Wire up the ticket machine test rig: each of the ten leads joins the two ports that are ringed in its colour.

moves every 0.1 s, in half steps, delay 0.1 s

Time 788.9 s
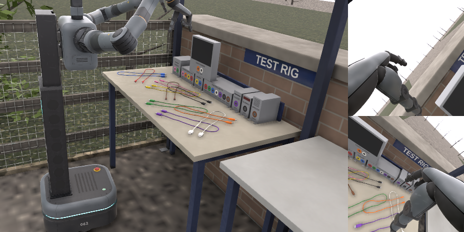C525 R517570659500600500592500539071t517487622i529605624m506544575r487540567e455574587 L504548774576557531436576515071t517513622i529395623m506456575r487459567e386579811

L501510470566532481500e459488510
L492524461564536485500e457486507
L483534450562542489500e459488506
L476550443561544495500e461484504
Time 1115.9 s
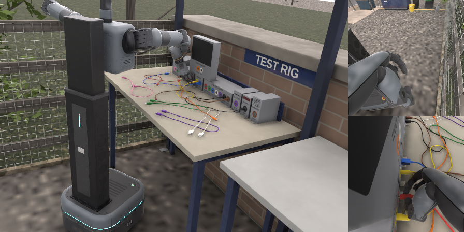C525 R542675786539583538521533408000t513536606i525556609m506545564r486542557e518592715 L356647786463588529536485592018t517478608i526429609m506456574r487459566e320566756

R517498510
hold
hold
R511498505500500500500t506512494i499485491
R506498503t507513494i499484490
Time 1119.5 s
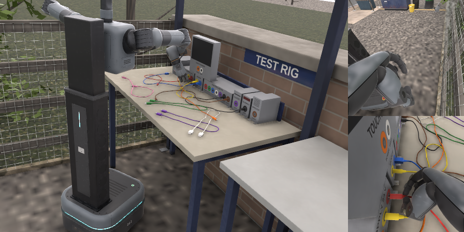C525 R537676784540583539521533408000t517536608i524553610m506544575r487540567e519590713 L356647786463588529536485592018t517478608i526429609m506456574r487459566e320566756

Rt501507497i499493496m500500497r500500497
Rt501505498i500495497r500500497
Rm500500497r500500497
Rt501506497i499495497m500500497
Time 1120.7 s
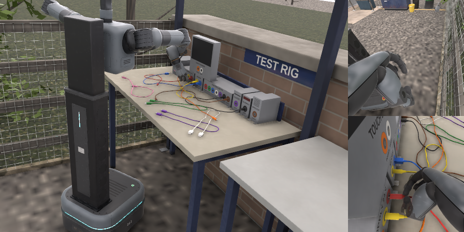C525 R537675784540583539521533408000t517537608i524553609m506544565r487542558e519591714 L356647786463588529536485592018t517478608i526429609m506456574r487459566e320566756

R521498514t502511494i499489493m500501500
R523500515m500500501
R521502514t503512494i499488493
R521500514i499487493
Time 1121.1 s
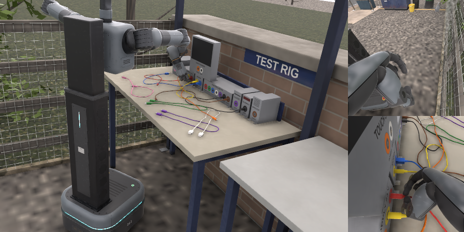C525 R537675785540583538521533408000t516538607i525553608m506545565r487542557e518591714 L356646786463588529536485592018t517478608i526429609m506456574r487459566e320566756

R524500517t503512494
R526502519t503513493i499486492
hold
Rt503513493i499484491m500500499
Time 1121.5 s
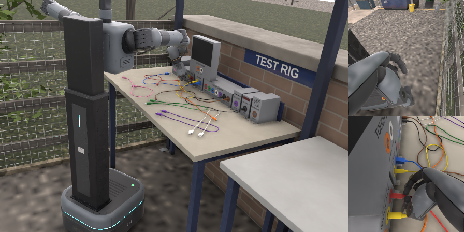C525 R537675785540583538520533408000t516539607i525554608m506545565r487542557e517592715 L355646785463588529536485592018t517478608i526429609m506456574r487459566e320566756

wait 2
R519500512
R509500507
R504502504
R498502502r500501499
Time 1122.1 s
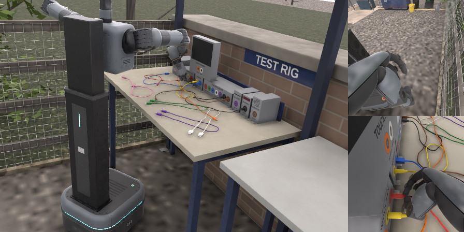C525 R537675785541583539521533408000t516539607i525554609m506545564r487542557e518591714 L356647786463588529536485592018t517478608i526429609m506456574r487459566e320566756

Rt503509495i499490494m500500502r500500501
Rt502499499i500501498m500500506r500499505
Rt501493500i501508500r500497507
Rt501492500i501509500m500500506r500498507
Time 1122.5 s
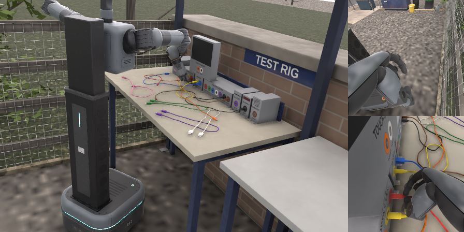C525 R537675785541583539521533408000t517538607i525554609m506544566r487542559e519591714 L356647786463588529536485592018t517478608i526429609m506456574r487459566e320566756

Rt500492501i501509501m500500505r500499505
Rt500497500i500504500m500499505
Rt500499500i500501500
Ri500499500m500500501
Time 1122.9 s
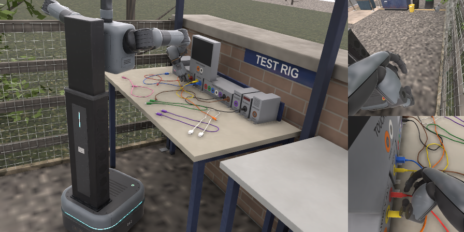C525 R537676785540583539521533408008t517530608i525564609m506544574r487540566e518591714 L356647786463588529536485592018t517478608i526429609m506456574r487459566e320566756

hold
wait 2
R498496498
R497482494500502500500
R496466485500504500500t500497500i500503500
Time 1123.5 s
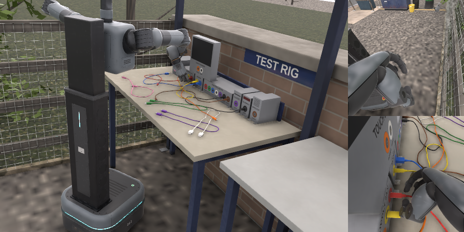C525 R537675785540583539521533408007t517530607i525563609m506544575r487540566e518591714 L356647786463588529536485592018t517478608i526429609m506456574r487459566e320566756

R500458462500514500500t500496500i500504500
R505456436498526500500
R509464415498534502500i500502500
R513472401496536502500
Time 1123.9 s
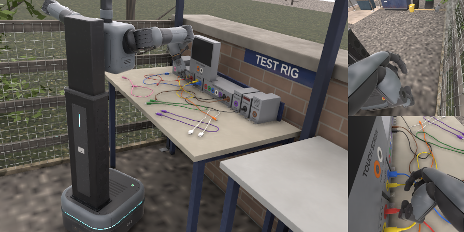C525 R537666774545583533508533406012t517526607i526566609m506544575r487540566e524584709 L356647786463588529536485592018t517478608i526429609m506456574r487459566e320566756

R518480393496536502500
R520486392496536502500
R522490390496536504500
R524492390498534504500
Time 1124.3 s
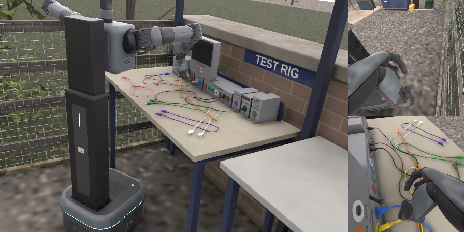C525 R542661748551584516479531407013t517526607i526567609m506544575r487540566e536578690 L356647786463588529536485592018t517478608i526429609m506456574r487459566e320566756

R524494390498534502500e527480420
R524496390496534502500
R526498392496532502500
R526500390498532504500
